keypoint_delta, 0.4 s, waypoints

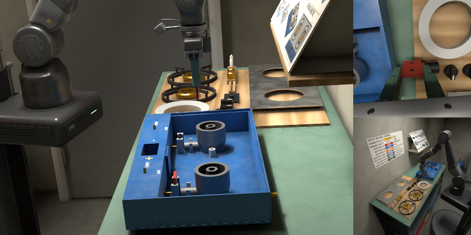R 17 446 1519, 0 100 0, 6 0 100, 33. Base. Camera 1416, -3 34 94, 100 8 0

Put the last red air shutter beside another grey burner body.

R450522349500499508497499488 B500500500
